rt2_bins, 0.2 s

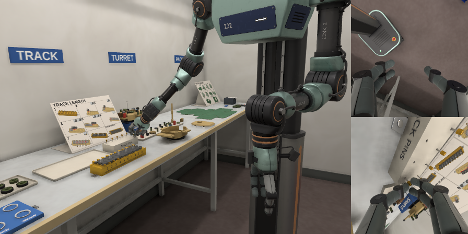R 204 -711 67, 7 -76 -64, 71 -41 57, 0, tips 0 -9 145, 12 10 146, -12 6 146. L 333 234 103, -4 1 -100, 65 76 -2, 62, tips 0 40 146, 12 -39 147, -12 -39 147. Base. Camera 861 568 441, -59 -78 -20, -80 61 -3

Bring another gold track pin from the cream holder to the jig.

0 128 128 128 128 128 128 255 128 131 126 128 126 127 128 126 127 128 128 128 128 128 128 131 128 128 128 128 128 128 128 128 128 128 128 128
